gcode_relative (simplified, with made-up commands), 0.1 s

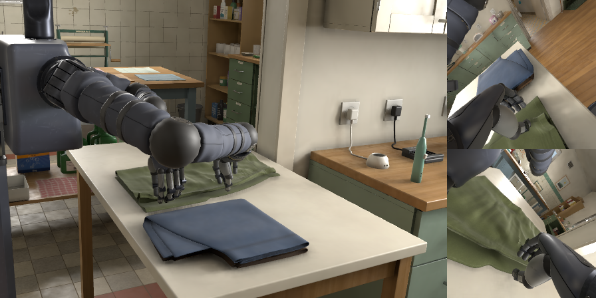R 469 -246 32, 22 16 -96, 14 97 20, 26, tips 15 26 124, 21 67 125, 4 67 125, -13 68 122, -28 70 109. L 267 -256 34, 0 5 -100, 7 100 5, 26, tips 15 -26 124, 21 -67 126, 4 -67 126, -13 -68 121, -28 -70 109. Base. Camera -237 -1320 502, 52 81 -28, 85 -53 5

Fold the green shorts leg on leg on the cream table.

T1 G91 G1 X0.0 Y0.0 Z0.0 A-1.4 B0.2 C-0.5 S29.6
T2 G91 G1 X-2.0 Y1.2 Z1.1 A0.6 B-0.3 C0.0 S29.4
T2 M100 (ring) 0.0 -2.0 0.0
